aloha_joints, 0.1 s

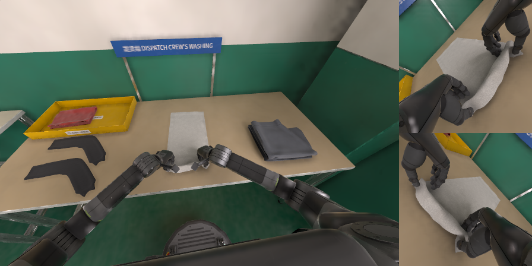R joints 26 30 -54 108 16 -69 39, 422 -80 23, 0 0 -100, 94 33 0, 28, tips 16 25 125, 22 68 127, 4 69 126, -14 72 123, -30 73 111. L joints 22 30 -47 109 17 -69 33, 424 96 23, 0 0 -100, -94 34 0, 28, tips 15 -26 124, 22 -68 127, 3 -70 126, -14 -72 124, -30 -74 111. Torso joints 364. Base. Head -8 48. Camera 71 -11 654, 66 -9 -75, -14 -99 0
[0.388, 0.518, -0.827, 1.901, 0.301, -1.201, 0.575, 0.29, 0.015, -0.026, 0.124, 0.022, -0.068, 0.127, 0.003, -0.070, 0.126, -0.014, -0.072, 0.124, -0.030, -0.074, 0.111, 0.462, 0.521, -0.940, 1.893, 0.283, -1.208, 0.688, 0.30, 0.016, 0.025, 0.125, 0.022, 0.068, 0.127, 0.004, 0.069, 0.126, -0.014, 0.072, 0.123, -0.030, 0.073, 0.111, 0.364, 0.000, 0.000, 0.000, -0.139, 0.837]

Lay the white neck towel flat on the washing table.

[0.379, 0.524, -0.826, 1.914, 0.297, -1.203, 0.579, 0.62, 0.016, -0.007, 0.123, 0.021, -0.083, 0.125, 0.004, -0.080, 0.125, -0.013, -0.082, 0.122, -0.028, -0.083, 0.110, 0.453, 0.529, -0.939, 1.907, 0.273, -1.209, 0.695, 0.59, 0.014, 0.008, 0.124, 0.020, 0.082, 0.125, 0.004, 0.080, 0.125, -0.013, 0.080, 0.122, -0.028, 0.083, 0.110, 0.364, 0.000, 0.000, 0.000, -0.138, 0.836]
